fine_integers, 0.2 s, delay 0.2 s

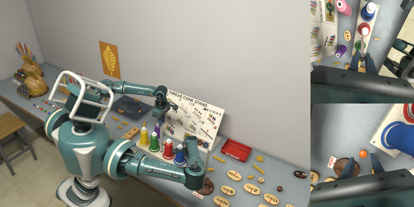R 386 -384 64, -1 -1 -100, 73 68 -1, 44. L 439 -160 263, 1 0 -100, -100 1 -1, 17. Base. Camera -498 -802 1204, 66 48 -58, 58 -82 -2
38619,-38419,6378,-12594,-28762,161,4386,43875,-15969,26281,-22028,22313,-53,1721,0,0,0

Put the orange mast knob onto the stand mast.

38623,-38421,6384,-12607,-28754,156,4386,43922,-16132,24658,-22018,22306,-47,0,3,3,-1
